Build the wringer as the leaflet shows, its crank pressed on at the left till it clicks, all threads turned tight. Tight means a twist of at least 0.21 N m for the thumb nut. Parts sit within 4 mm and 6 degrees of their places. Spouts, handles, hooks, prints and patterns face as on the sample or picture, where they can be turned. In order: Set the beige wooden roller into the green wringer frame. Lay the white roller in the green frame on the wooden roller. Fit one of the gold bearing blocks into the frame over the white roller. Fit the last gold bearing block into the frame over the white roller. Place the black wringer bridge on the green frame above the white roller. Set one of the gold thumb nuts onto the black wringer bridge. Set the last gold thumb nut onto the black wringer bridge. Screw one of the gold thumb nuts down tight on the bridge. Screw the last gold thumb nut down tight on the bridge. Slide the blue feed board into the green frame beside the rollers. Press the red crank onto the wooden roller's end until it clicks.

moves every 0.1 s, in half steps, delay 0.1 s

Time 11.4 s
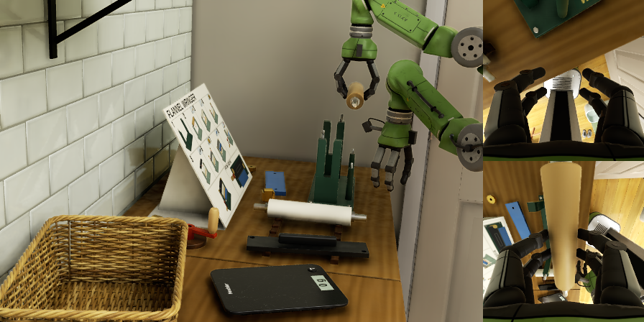C516 R578574683501600500598499481037t518473646i518526646m482527646r482473646e641536646 L594617631498600504562499579056t518536647i518464647m482464647r482536647e625578560

R504524496 L449474431513476509500
R502512498 L424468443511472507500
L405468452508468503500
L391476461504466498500
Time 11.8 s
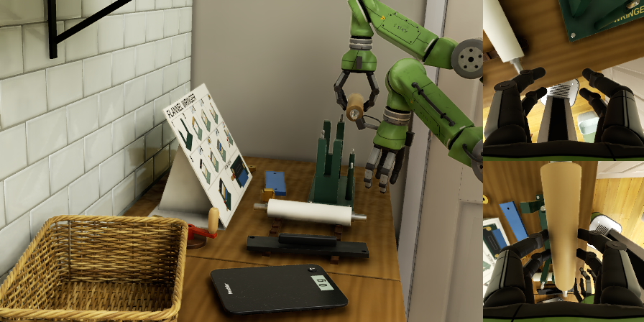C516 R579581683500600500598500481037t518473646i518526646m482527646r482473646e642542646 L583613617490599512548494587056t518536647i518464647m482464647r482536647e628580549

R502498500 L385488466500468494500
L385502466493472490500
L391512465489476489500
L410520470487484491500
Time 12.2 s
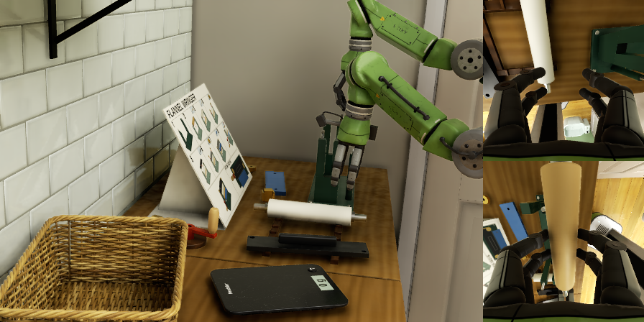C516 R578581683500600500598500481037t518473646i518526646m482527646r482473646e642542646 L559610610493599510527492596056t518536647i518464647m482464647r482536647e617577554

L430524477487494493500
L457524485492498495500
L479518491494500496500
L494512496
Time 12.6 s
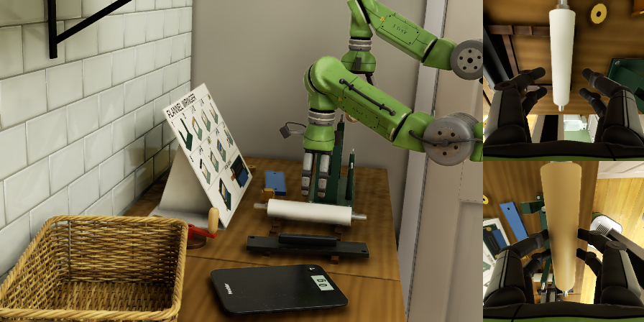C516 R578581683500600500598500481037t518473646i518526646m482527646r482473646e642542646 L544616605499600502519498598056t518536647i518464647m482464647r482536647e605573560

hold
L502500500
L502498500500500500500
hold
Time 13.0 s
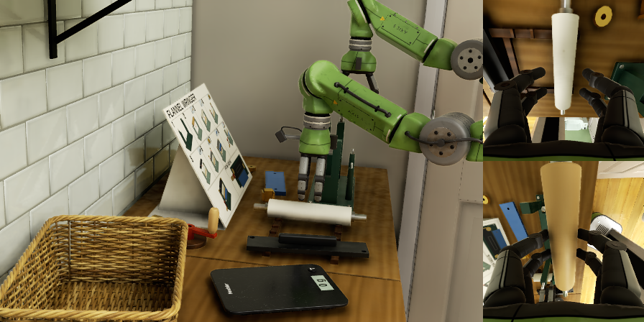C516 R578581683500600500598500481037t518473646i518526646m482527646r482473646e642542646 L543617605500600500520500598056t518536647i518464647m482464647r482536647e604573560

hold
L504500498
hold
hold
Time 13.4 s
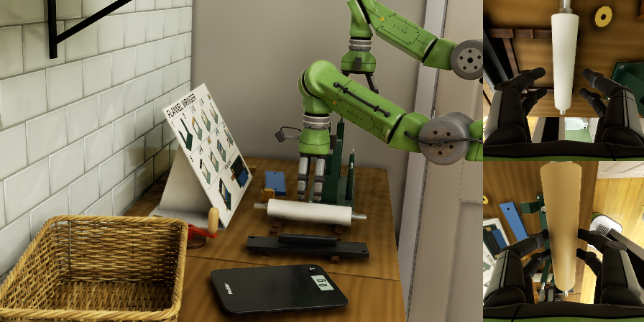C516 R578581683500600500598500481037t518473646i518526646m482527646r482473646e642542646 L542618605500600500520500598056t518536647i518464647m482464647r482536647e604573560

R506496500
hold
hold
hold
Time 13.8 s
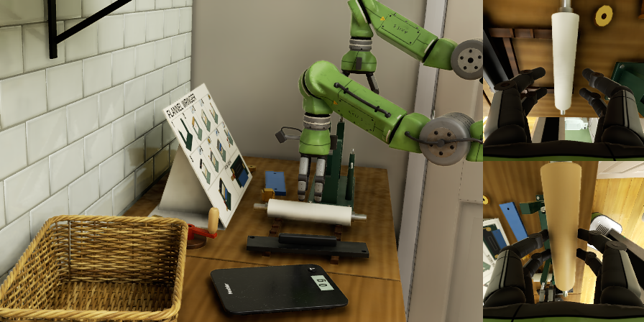C516 R579581683500600500598500481037t518473646i518526646m482527646r482473646e642542646 L543618604500600500520500598056t518536647i518464647m482464647r482536647e604573560

R489498487 L502512500
R476502476 L502528500
R470504470 L502542498
R470504470 L502544498
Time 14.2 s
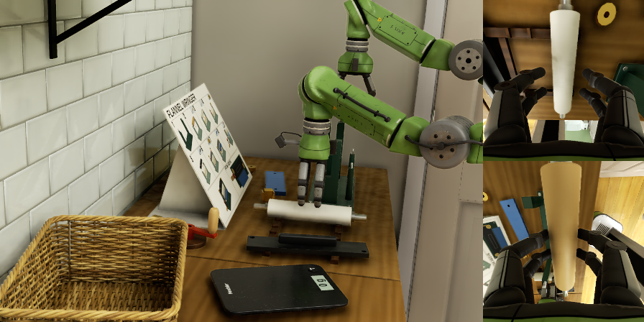C516 R575582680501600500598499481037t518473646i518526646m482527646r482474646e640542645 L543622605500600500520500598056t518536647i518464647m482464647r482536647e604575560

R472508470 L502538498
R474508472 L504526500
R476510476 L504512500
R478510477
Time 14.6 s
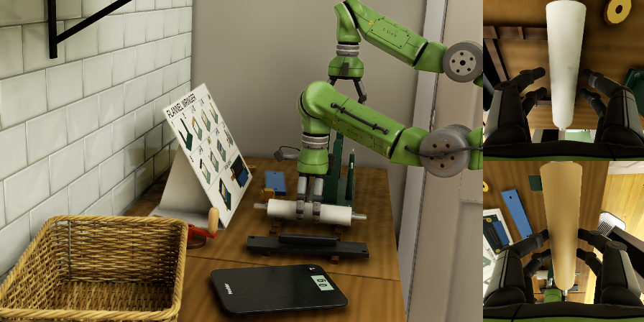C516 R568584675501600500598499481037t518474646i518527646m482527646r482474646e636543643 L543629605500600500520500598056t518536647i518464647m482464647r482536647e604579560

R483514479498500502500
R485516481
R489514489
R493514492 L502498500
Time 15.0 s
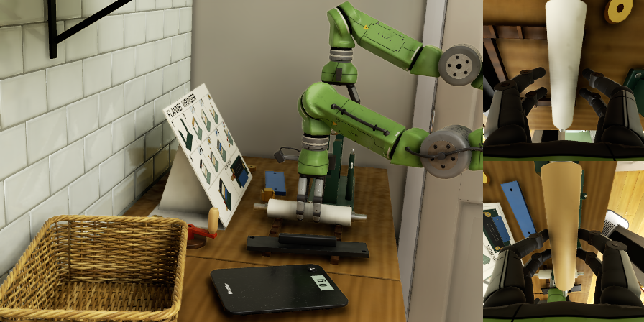C516 R564588671500600500598500481037t518474646i518527646m482527646r482474646e633545641 L543629605500600500520500598056t518536647i518464647m482464647r482536647e605580560

R500514494
R502514496
R504514498
R504514500
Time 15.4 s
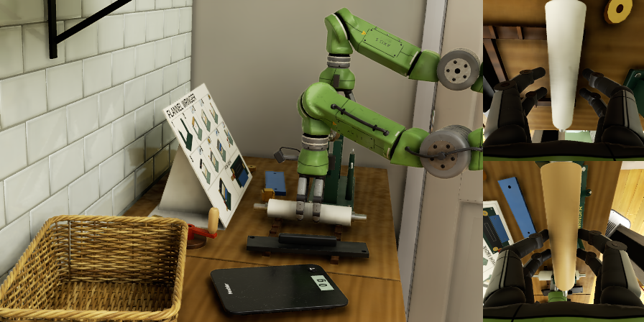C516 R563591670500600500598500481037t518474646i518527646m482527646r482474646e632548641 L543629605500600500520500598056t518536647i518464647m482464647r482536647e605580560

R504518500
R504524500
R504534498
R504546498
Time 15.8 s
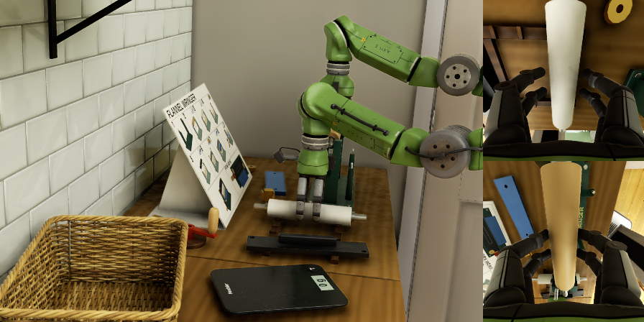C516 R563597670500600500598500481037t518474646i518527646m482527646r482474646e632551641 L543629605500600500520500598056t518536647i518464647m482464647r482536647e605580560

R504552500
R504556500
R504552500
R504544498
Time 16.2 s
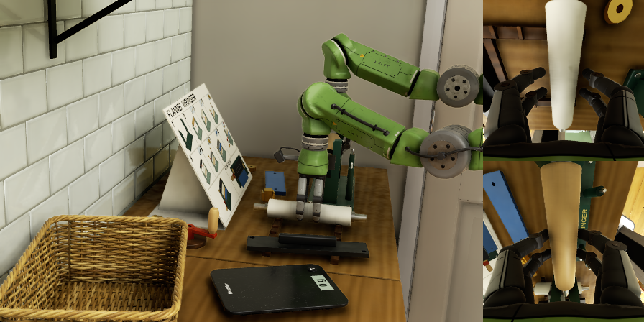C516 R563609670500600500598500481037t518474646i518527646m482527646r482474646e633558640 L543629605500600500520500598056t518536647i518464647m482464647r482536647e605580560

R504532500
R504522500
Re498514502
hold
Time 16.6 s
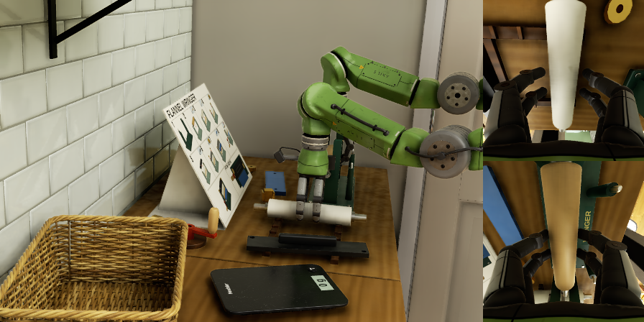C516 R563616670500600500598500481037t518474646i518527646m482527646r482474646e634562640 L543629605500600500520500598056t518536647i518464647m482464647r482536647e605580560

hold
hold
R504496498
Rm500462482
hold
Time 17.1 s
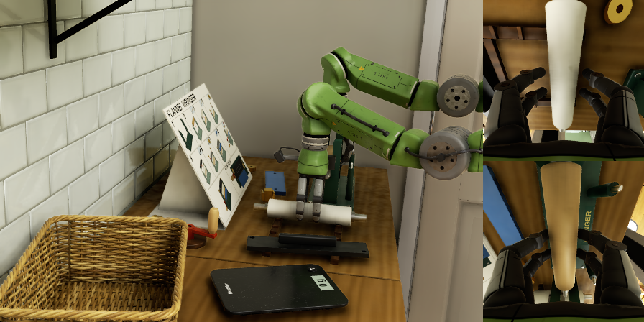C516 R563616670500600500598500481037t518474646i518527646m482527646r482474646e634564640 L543629605500600500520500598056t518536647i518464647m482464647r482536647e604580560

hold
R504496500 L504498500
L506498502
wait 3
R504500500t500513496i500480494m500479493r500520493 Lt500494500i500506500m500506500r500494500
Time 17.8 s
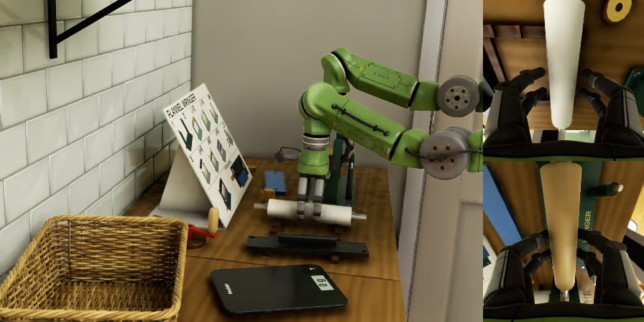C516 R563616670500600500598500481037t518474646i518527646m482527646r482474646e634564640 L543629605500600500520500598056t518536647i518464647m482464647r482536647e605580560

Rt500499500i500499500m500499500r500501500 L502500498t500489500i500511500m500511500r500489500
Ri500501500m500501500r500499500 Lt500488500i500512500m500512500r500488500
Rt500499500i500501500m500501500r500499500 L502500500t500496499i500506499m500506499r500494499
Rt500499500i500501500m500501500r500499500 Lt500488496i500518494m500518494r500483494
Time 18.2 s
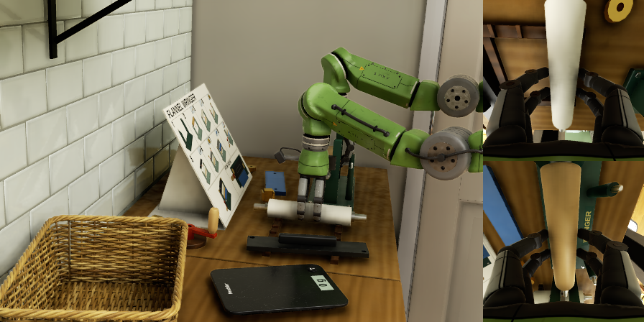C516 R563616670500600500598500481041t518471646i518529646m482529646r482471646e634564640 L543629605500600500520500598040t518528647i518471647m482471647r482528647e605581560

R502498498t500498500i500502500m500502500r500498500 Lt500478491i500533486m500533486r500469487
R504484498t500495500i500505500m500505500r500495500 Lt500472489i500539482m500539482r500462482
R504470500i500505500m500505500 L502494500t500473489
R504454500 L504480500
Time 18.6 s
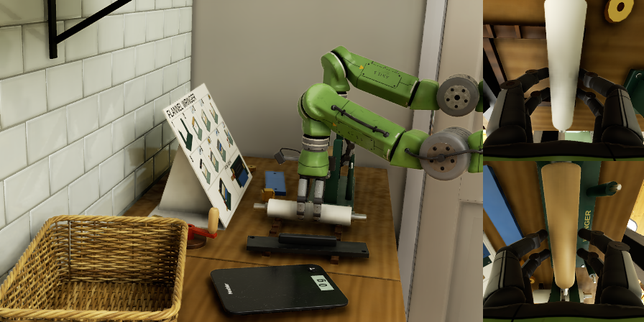C516 R563614670500600500598500481048t518468646i518532646m482532646r482468646e634564640 L543630605500600500520500598037t518526646i518473646m482473646r482527646e605581560

R506448500 L504462500502498502500i500537483m500537483
R516452499504498504500 L504438500507488508500
R530458502509500509500 L506414500513476513500
R551454507513500513500 L511390507521460515500
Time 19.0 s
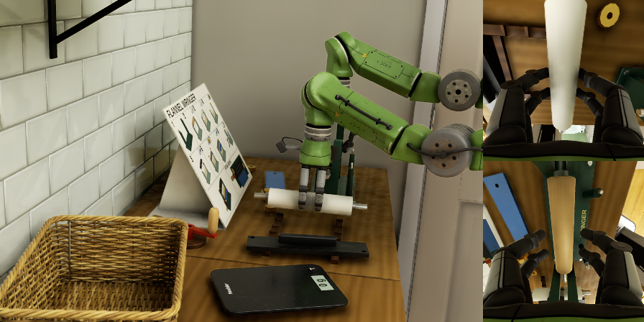C516 R564605670498600502598502481052t518466646i518534646m482534646r482466646e634560640 L543621605497600503514497599037t518526646i518473646m482473646r482527646e605579559

R567442517515498517500 L513378515525446514500
R578434533517490517500 L518376529527434510500
R582432551517482511500e536508500 L521380543524428504500e499464518
R577434569512474501500e519508511 L520390561522426497500e488452535
